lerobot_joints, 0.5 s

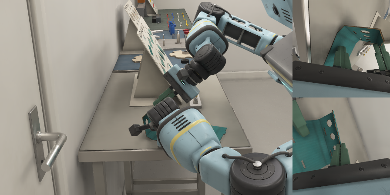R joints 152 29 -107 124 -122 82 26, 553 -101 922, 76 -5 -65, 62 -25 74, 1. L joints 112 32 -76 99 107 -52 54, 531 -23 855, -2 -80 -60, -3 -60 80, 0. Torso joints 268. Base. Camera 550 1016 1341, 3 -94 -34, -100 -2 -4
{"right_j1.pos": 151.9, "right_j2.pos": 29.0, "right_j3.pos": -107.5, "right_j4.pos": 124.1, "right_j5.pos": -122.4, "right_j6.pos": 82.1, "right_j7.pos": 26.0, "right_grip.pos": 1, "left_j1.pos": 112.1, "left_j2.pos": 32.1, "left_j3.pos": -76.2, "left_j4.pos": 98.6, "left_j5.pos": 107.1, "left_j6.pos": -51.9, "left_j7.pos": 54.0, "left_grip.pos": 0, "t1.pos": 268.4, "forward.pos": 0.0, "left.pos": 0.0, "turn_left.pos": 0.0}

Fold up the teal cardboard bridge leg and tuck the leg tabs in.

{"right_j1.pos": 151.6, "right_j2.pos": 30.2, "right_j3.pos": -105.8, "right_j4.pos": 120.3, "right_j5.pos": -115.6, "right_j6.pos": 79.5, "right_j7.pos": 21.1, "right_grip.pos": 20, "left_j1.pos": 111.9, "left_j2.pos": 31.7, "left_j3.pos": -77.2, "left_j4.pos": 98.0, "left_j5.pos": 106.2, "left_j6.pos": -52.1, "left_j7.pos": 54.3, "left_grip.pos": 0, "t1.pos": 268.7, "forward.pos": 0.0, "left.pos": 0.1, "turn_left.pos": 0.0}
